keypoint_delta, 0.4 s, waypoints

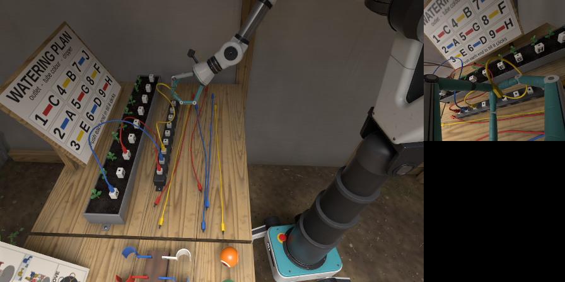R -167 614 754, -82 54 -16, 40 76 51, 8, tips 0 -9 164, 12 7 167, -8 2 165. Base. Camera 786, 0 76 66, 100 -1 0

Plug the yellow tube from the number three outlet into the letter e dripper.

R424504429477455550467449534t500504498i490494495m507499496 B500500500
